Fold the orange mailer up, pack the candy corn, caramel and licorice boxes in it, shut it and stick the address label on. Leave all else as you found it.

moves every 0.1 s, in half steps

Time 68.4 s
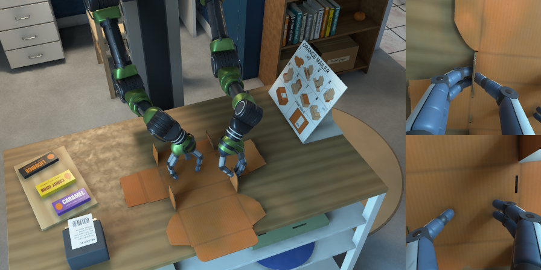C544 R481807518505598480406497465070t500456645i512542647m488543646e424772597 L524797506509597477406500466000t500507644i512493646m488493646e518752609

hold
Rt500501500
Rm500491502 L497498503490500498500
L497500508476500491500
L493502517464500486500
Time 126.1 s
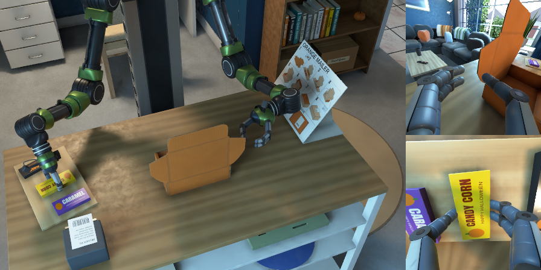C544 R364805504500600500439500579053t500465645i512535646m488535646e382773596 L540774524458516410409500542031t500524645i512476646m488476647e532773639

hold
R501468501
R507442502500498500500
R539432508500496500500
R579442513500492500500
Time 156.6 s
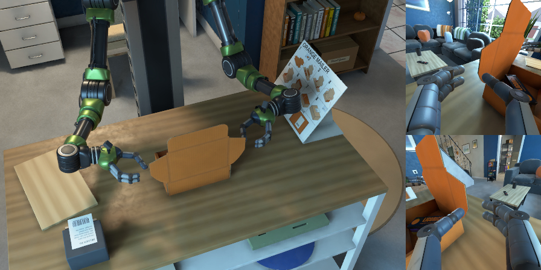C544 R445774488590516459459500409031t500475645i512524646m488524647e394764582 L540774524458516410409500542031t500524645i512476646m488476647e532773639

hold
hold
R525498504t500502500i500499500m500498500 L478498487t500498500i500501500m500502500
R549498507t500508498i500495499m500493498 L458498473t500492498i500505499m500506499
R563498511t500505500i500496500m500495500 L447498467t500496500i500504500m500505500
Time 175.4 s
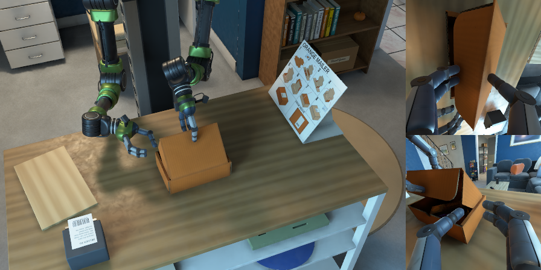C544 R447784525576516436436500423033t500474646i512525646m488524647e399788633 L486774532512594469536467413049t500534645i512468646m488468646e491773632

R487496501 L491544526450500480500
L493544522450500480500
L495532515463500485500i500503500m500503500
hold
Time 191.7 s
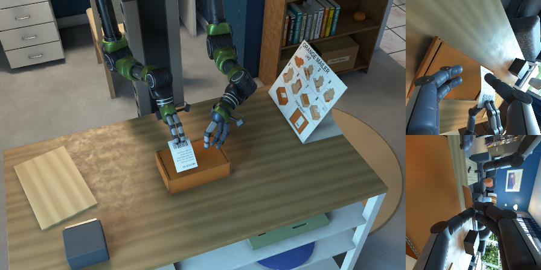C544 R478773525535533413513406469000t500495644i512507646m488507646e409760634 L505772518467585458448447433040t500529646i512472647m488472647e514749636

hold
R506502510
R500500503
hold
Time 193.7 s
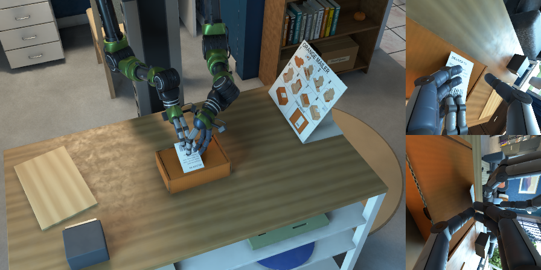C544 R481782530533548419518413455000t500495644i512507646m488507646e411760631 L488775512467585458448447433040t500529646i512472647m488472647e508747633

R495518510525500510500 L467556489
R497516508524500509500 L479560494
R498510507517500507500 L489552499
L496544501
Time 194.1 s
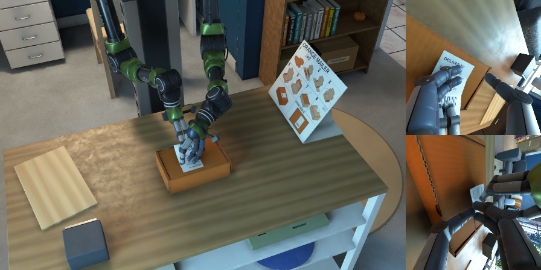C544 R480785531530561427523420444000t500495644i512507646m488507646e414759627 L484784510467585458448447433040t500529646i512472647m488472647e506747632

R500500503 L500530503
L500520503
hold
L499514501i500496501m500496501
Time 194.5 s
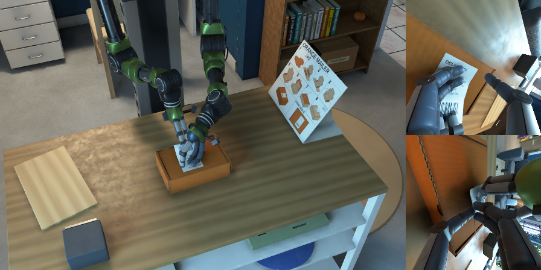C544 R480785531530562427523421443000t500495645i512507646m488507646e415758627 L484787510467585458448447433036t500529646i512476645m488476646e506747632

hold
Li500493502m500494502
Lm500493502
L497512503500500500500i500492503m500492502
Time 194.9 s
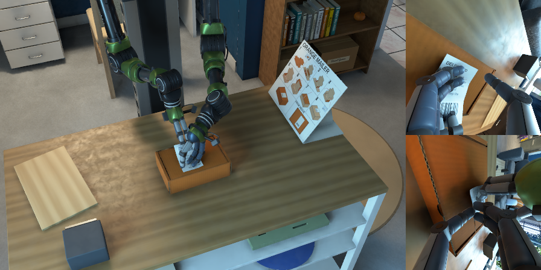C544 R480785531530562427523421443000t500495645i512507646m488507646e415758627 L484787510467585458448447433036t500529646i512476645m488476645e506746631

Li500491503m500491502
Li500490503
Li500490503m500490502
Rt500506497i500493497m500494497 Li500489503
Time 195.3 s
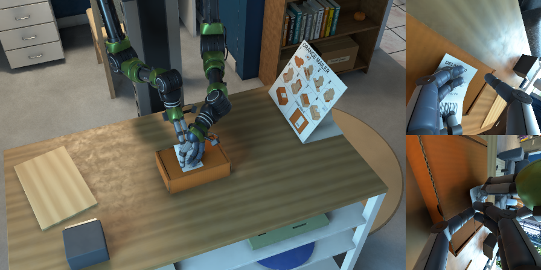C544 R480785531530562427523421443000t500495645i512507646m488507646e415758627 L484787510468585458448447433036t500529646i512475646m488475646e506746631

Rt500499500i500499500m500499500 Li500488503m500489502
Rt500498500i500502500m500502500
Rt500497500i500503500m500503500 Li500487503m500489502
Rt500497500i500504500m500504500 Lm500488502
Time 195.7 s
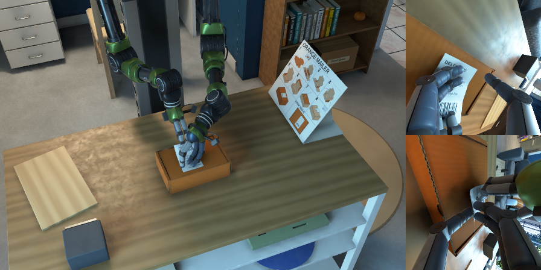C544 R480785531530562427523421443000t500492645i512509646m488508646e415758627 L484787510468585458448447433037t500529646i512475646m488474646e506746631

Rt500491500i500508500m500508500 Li500487503
Rt500489500m500507500 Li500486503m500488502
Rt500489500m500506500 Lm500488502
Rt500493500 Li500486503m500487502
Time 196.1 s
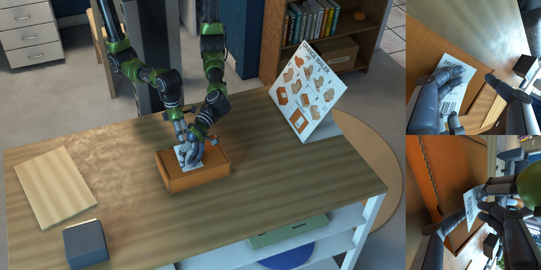C544 R480785531530562427523421443018t500481645i512516646m488516646e415758626 L484787510468585458448447433038t500529646i512474646m488473646e506746631

Rt500496500 Li500485503
R497498508t500497500i500502500m500502500
R492496518 Lm500487502
R487496530500498500500t500499500 Li500485502
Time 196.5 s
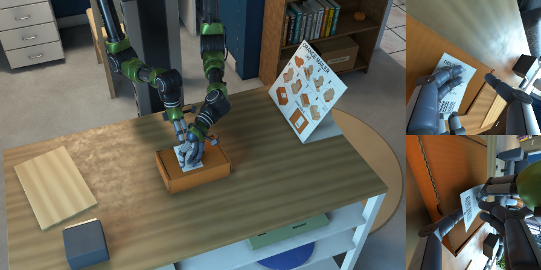C544 R480785531530561427523421443024t500477646i512518646m488518646e415759627 L484787510468585458448447433039t500529646i512473647m488472647e506746631

R483494541500494500500i500501501 Li500485502
R479494548501490501500t500501500 L501518504i500485502
R477496552501486501500
R476494551503484500500t500502499
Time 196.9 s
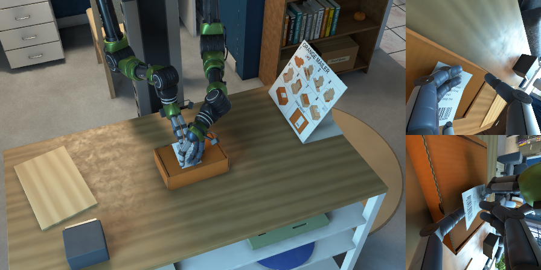C544 R477785537533561428526421445024t500478646i512519647m488519646e411760632 L484786510468585458448447433041t500529646i512471646m488471646e506746631

R479494545503484500500t500502499
R484498530501488501500t500502499
R492500518 Lm500490502
R495500507500498500500t500501500 Li500487503m500491502
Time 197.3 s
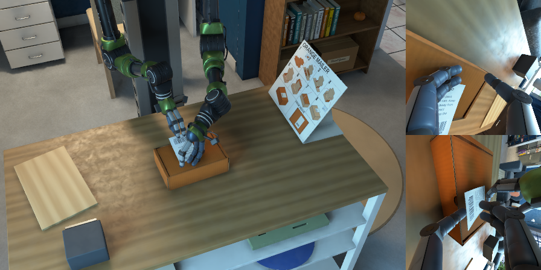C544 R474784544538562431530421446022t500480645i512519647m488519646e407761637 L484786510468585458448447433041t500529646i512471646m488470647e506746631

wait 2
Lm500491502
Li500487502
Lm500492502
R501502499
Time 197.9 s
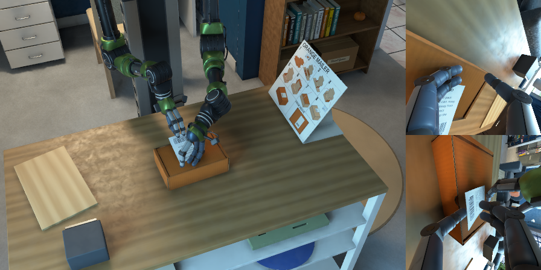C544 R474784544539562431530421446021t500480645i512519647m488519646e406761637 L484786510468585458448447433040t500529646i512472647m488471647e506746631

hold
R501502499
hold
Lm500492502
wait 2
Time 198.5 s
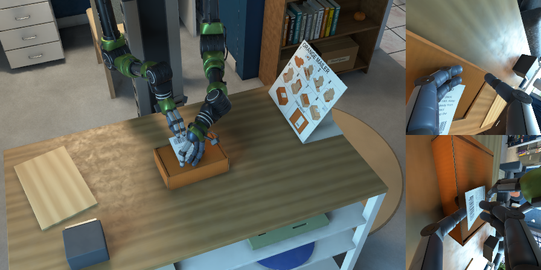C544 R474785544539562431530421446021t500480645i512519647m488519646e407761637 L484786510468585458448447433040t500529646i512472647m488471647e506746631

R481494503500488500500t500498500i500501499m500501500 L494514521501498501500i500487503
R461488508500476500500 L489508536m500493502
R433478506500470500500i500501500 L484506546501498501500
R415470503500470500500 L480504547i500486502
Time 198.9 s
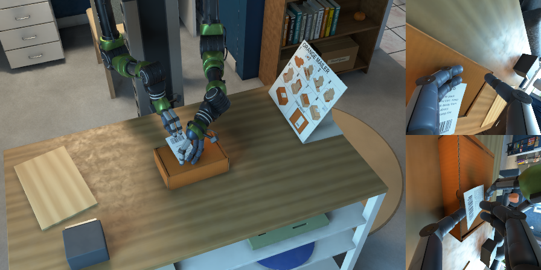C544 R469783544546562436536421449023t500479645i512519646m488519646e404761639 L483786513468585458448447433040t500529646i512472647m488471647e506749635

R400460492500476500500 L480506550
R392456483500482500500 L477508552
R393454472497490500500t500500501 L477508558m500495500
R400456468 L474508561i500490501m500496500
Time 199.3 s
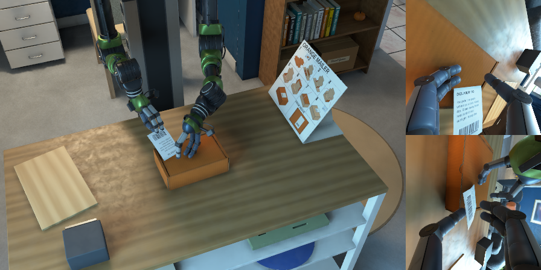C544 R452776542553561442541421454024t500478646i512520647m488519646e401761641 L479786521468585457448447433043t500529646i512469648m488469648e504753643

R416460465494500500500 L474508561i500491501m500497500
R434466468493502498500 L477508558i500492500m500498500
R460478476494502500500 L480508547m500499500
R481488487t500501499 L487510533i500493500m500500499
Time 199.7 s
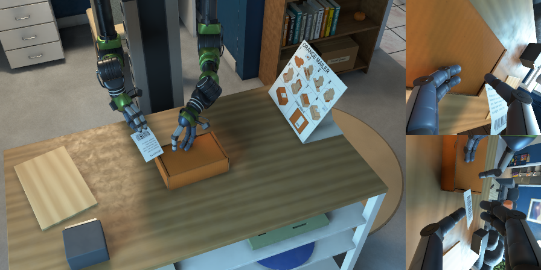C544 R440770536554559440540419457024t500478646i512520647m488519646e401761638 L476787530468585458449447433043t500529646i512469647m488469647e503756652

L497506508i500494501
L508504485i500494501m500500499
L520502459i500494501m500501500
L528502438i500495501m500502500
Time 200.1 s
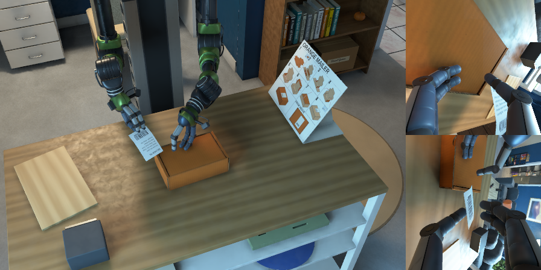C544 R439770536554559440540419457023t500480645i512520647m488519646e401761637 L476787529468585458449447432042t500529646i512470646m488469646e503756650

L533502426m500502500
Rt500499500 L534504424i500495502m500502500
L531504432i500496502
L527506446
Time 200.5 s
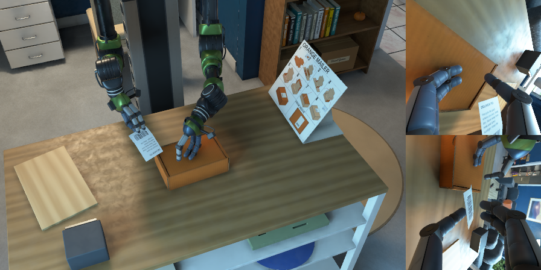C544 R439770535554559440541419457024t500479645i512520647m488519646e401761637 L481787516468585458449447432040t500529646i512472646m488472646e505750638

L519506464
L511508479
hold
hold
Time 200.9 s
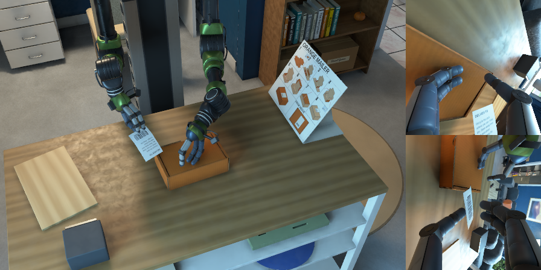C544 R439770536554559440540419457024t500479645i512520647m488519646e401761637 L483787512468585458449447432039t500529646i512473646m488472646e506747633

Li500492502
hold
hold
R501496501t500501500 L501504501i500491502
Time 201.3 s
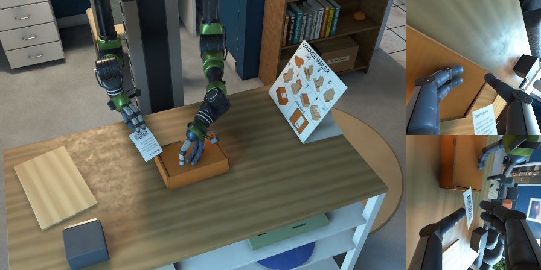C544 R439770535554559440540419457024t500479645i512520647m488519646e401761637 L483787511468585458449447432039t500529646i512473646m488473646e506747633

R501484501e500484500 L501492501m500499501e501486501
R501466501e500468500 L501474501e501468501
R500448503e501452499 L501452501i500491502e500454500
R498436504e502448496 L501436504i500498500e500448500
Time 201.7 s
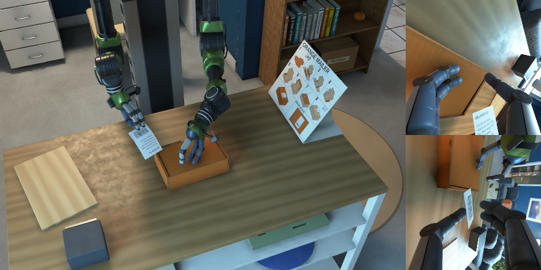C544 R439765535554559440541419457023t500479645i512520647m488519646e401757637 L484784511468585458449447432043t500529646i512466648m488471647e506743633

R498436504e502446496 L501434504i500505499e500448500
R500440503e502446496 L501440504i500507498m500501499e500446500
R501446501e501446499 L500446503i500505499e500446497
R501448501e500446500 L500446500e500446497
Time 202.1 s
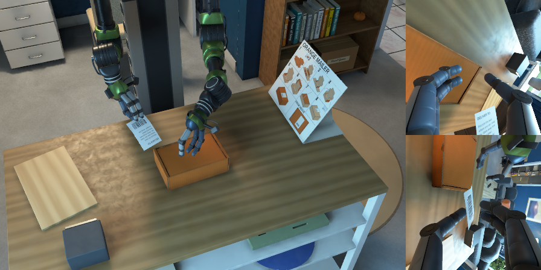C544 R439755535554559440540419457023t500479645i512520647m488519646e401748637 L484773511468585458449447432040t500529646i512471647m488472647e506735633

R501450501t500499500e500448500 L500448500e500446497
R500460503t500499501e500448506 L500458503e500448497
R500476503e500464506 Le500462500
hold
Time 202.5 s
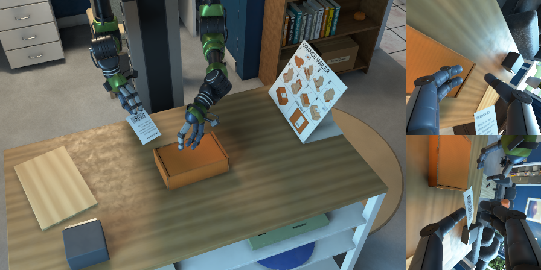C544 R439748535554559440540419457024t500478646i512520647m488519646e401740637 L484766511468585458449447432040t500529646i512472647m488473646e506726633

L500498503
hold
Rt500501499
hold
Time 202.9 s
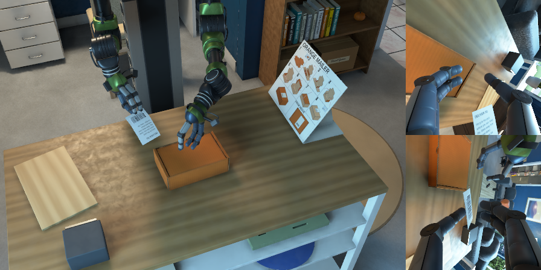C544 R439748535554559440540419457024t500479646i512520647m488519646e401739637 L484766511468585458449447432040t500529646i512472647m488472646e506726633

hold
hold
hold
hold
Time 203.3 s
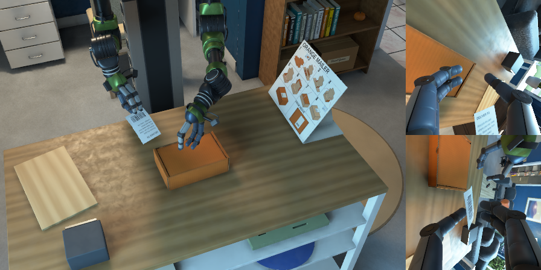C544 R439748535554559440540419457023t500479645i512520647m488519646e401739637 L483766511468585458449447432040t500529646i512472647m488473646e506726633

hold
hold
R520508501500504500500t500499500 L509500508499502501500
R541518501501510501500 L516504512496506501500
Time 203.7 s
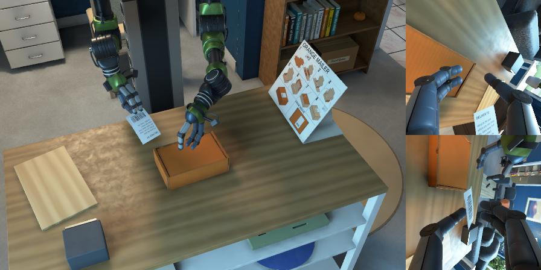C544 R440748535553559440540419457023t500479645i512520647m488519646e401739637 L484766511468585458449447432040t500529646i512472647m488473646e506726633

R568534499501516501500 L529510520494510502500
R587544498503520503500 L537514524496512504500
R601550496504522502500 L544516528496514504500
R608554498504524502500 L546516528494516505500
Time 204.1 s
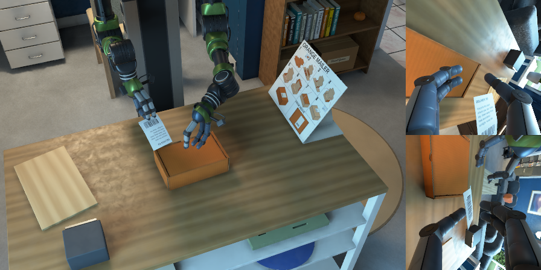C544 R453755534546561435536421451024t500479645i512520647m488519646e403739636 L489768515464583458446444437040t500529646i512472647m488472646e509727635

R609556497504524502500 L545516530494516505500
R606554497504524502500 L539514527494516505500
R595548499504520502500t500501500 L529510520
R582542499504518502500 L515504511499506501500
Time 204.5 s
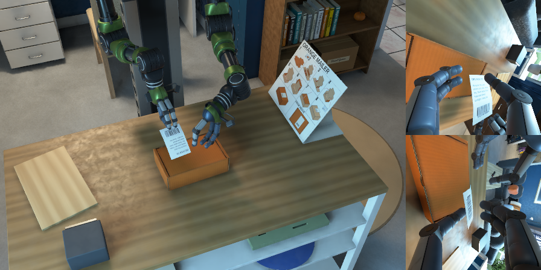C544 R470765533535563431530422444024t500479645i512520647m488519646e409738631 L496771519458581459442441444040t500529646i512472647m488472646e513727637

R564532500503514500500
R545522500503510500500
R525512502
hold
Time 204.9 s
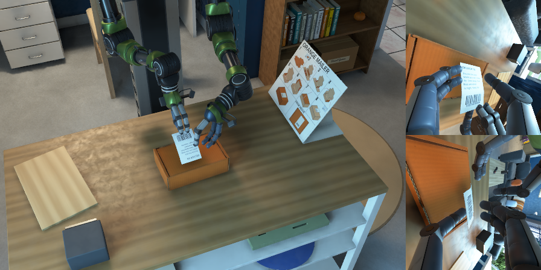C544 R479769533530564430526424441023t500479645i512520647m488519646e414737628 L497771519457581459441441445040t500529646i512472647m488472646e513727636

R503500503500500500500
hold
hold
hold
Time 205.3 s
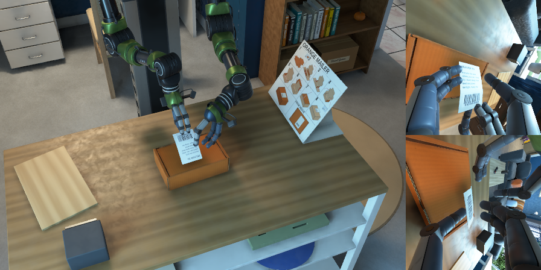C544 R480770533530564430526424441023t500479645i512520647m488519646e414737628 L497771519457581459441441445040t500529646i512472647m488472646e513727636

hold
Rt500499500
R497498503t500499501
hold
hold
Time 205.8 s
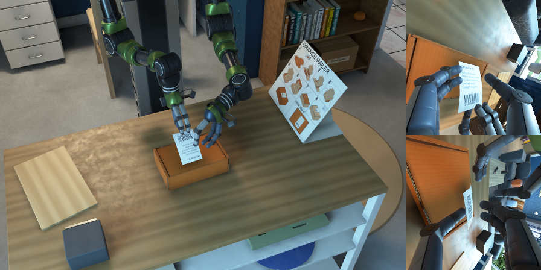C544 R480770533530564430526424441024t500478646i512520647m488519646e414737628 L497771519457581459441441445040t500529646i512472647m488472646e513727636

R500498503
hold
Rt500501499
hold
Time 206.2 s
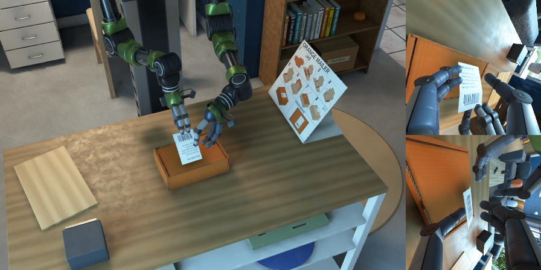C544 R480769533530565430526424441024t500479646i512520647m488519646e414737628 L497771519457581459441441445040t500529646i512472647m488472646e513727636

hold
hold
hold
R499500501
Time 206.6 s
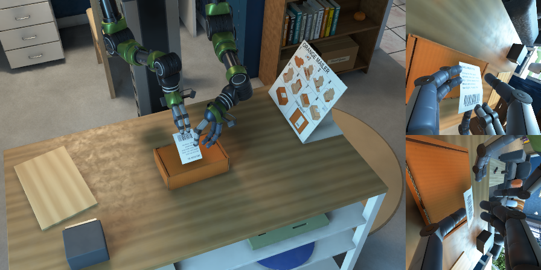C544 R480769533530564430526424441023t500479645i512520647m488519646e414737628 L497771519457581459441441445040t500529646i512472647m488472646e513727636

R497512500501500501500
R499524499504500502500
R499528499510500505500
R499524501517500507500 L497498500
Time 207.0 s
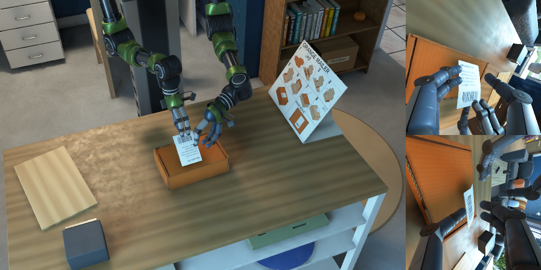C544 R480773533529566431527425439023t500479645i512520647m488519646e414736627 L497771519457581459441441445040t500529646i512472647m488472646e513727636

R497522505522500510500 L489502496
R495522510525500510500 L476504491
R495528510525500510500t500499500 L461508486
R495532510522500510500 L450512483
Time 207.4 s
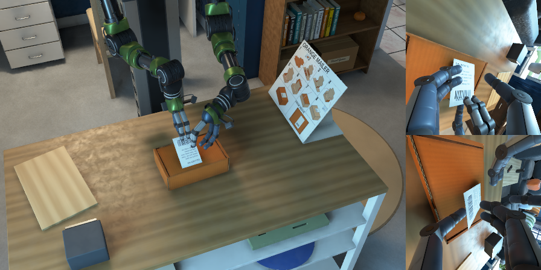C544 R479777534525576441531436430023t500479645i512520647m488519646e418735622 L493772518457581459441441445040t500529646i512472647m488472646e512726635

R495532507518500508500 L443514481
R497528505514500507500 L443518481
R498520504511500504500 L454530484
R500514503508500503500 L469544490
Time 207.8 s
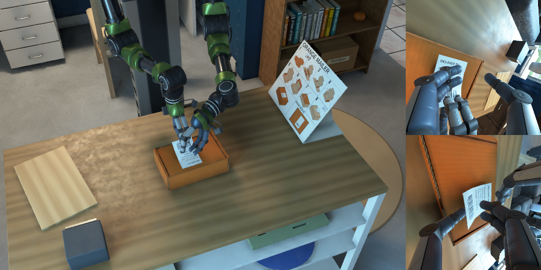C544 R479783535522583448534444425024t500478645i512520647m488519646e420734619 L484776514457581459441441445040t500529646i512472647m488472646e509724631

L483552496
Rt500501500 L493552498
L499544501
L500536503
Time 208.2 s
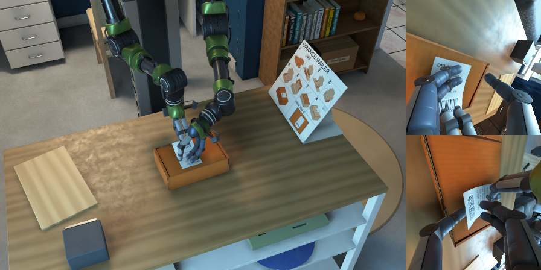C544 R479784535521584450534446423023t500479645i512520647m488519646e420733618 L482785513457581459441441445040t500529646i512472647m488472646e509722628

R500500503 L500524503
R500502503 L498514504
R500506503 L495508512
R500506500 L492504521i500496501m500497501
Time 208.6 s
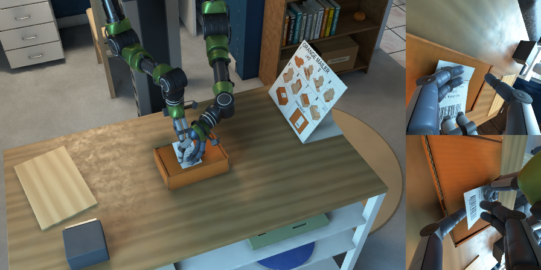C544 R479784535521584450534446423023t500480645i512520647m488519646e420733618 L483787513458581459441441445036t500529646i512476646m488475646e509721626

R500504500 L487504528i500495502
R499502501 L487506533i500494502m500495502
L488510526i500493502
Rt500499501 L492514518i500492501m500494502
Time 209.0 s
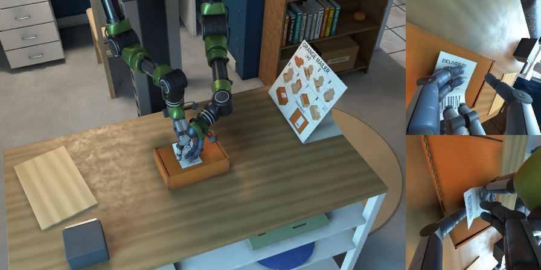C544 R479785535521584450534446423023t500479645i512520647m488519646e420733618 L481787517458581459441441445036t500529646i512476646m488475646e508724632

Li500491502m500493502
L497514508i500490502m500492502
R500500500 Li500489502m500490502
Rt500500499 Li500488502
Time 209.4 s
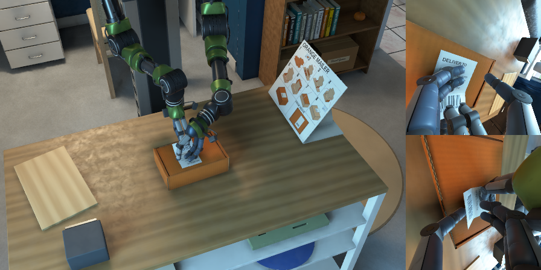C544 R479785535521584450534446423024t500478646i512520647m488519646e420733618 L481787517458581459441441445035t500529646i512476646m488476646e508724631

Li500487502m500489502
Li500486502m500488502
Lm500487502
Rt500501500 Li500485502m500487502
R498502504 Li500485502m500486502
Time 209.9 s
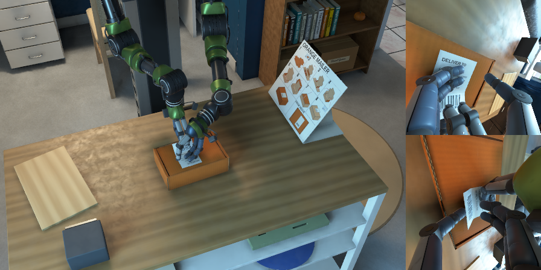C544 R479785535521584450534446423024t500479645i512520647m488519646e420733618 L481787517458581459441441445036t500529646i512475646m488475646e508724631

R497506508 Li500484502
R493508514 Li500484502m500485502
R492508518 Li500483503
R490504522 Lm500485503
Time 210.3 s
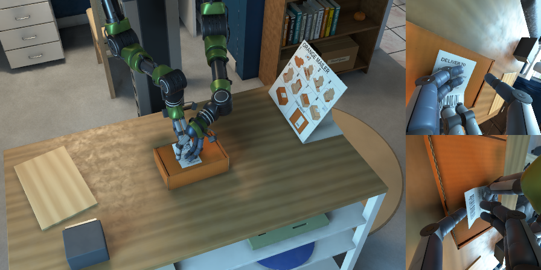C544 R478786537521584450534446423023t500479645i512520647m488519646e419734620 L480787517458581459441441445037t500529646i512474646m488474646e508724631

R490500522 Li500483503m500485503
R493498517 Li500482502m500484502
hold
Lm500484502
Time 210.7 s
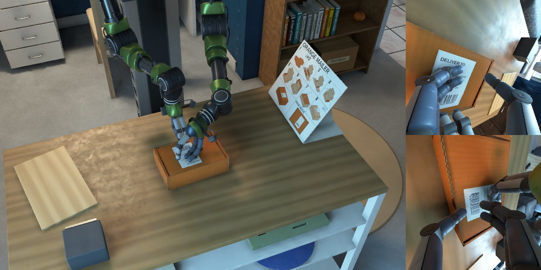C544 R476786539521584450534446423023t500479645i512520647m488519646e418735622 L480787517458580458441441445038t500529646i512473646m488473646e508724631

Li500482502
hold
Lm500484502
Li500481502m500483502
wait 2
R503500500 Li500480502
Lm500483502
Lm500482502
R500500500
Li500480502
hold
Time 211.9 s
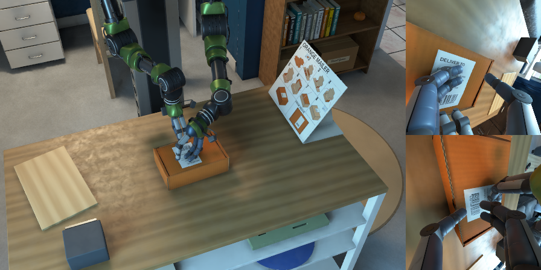C544 R477787539521584450534446423023t500479645i512520647m488519646e418735622 L480786517458580458441441445039t500529646i512473646m488473646e508724631

R494494508499498499500 L501516513i500479502
R483486517496494498500 L499512514
R465478523489490496500 L499508517m500482502
R443468521482484492500 L497508521
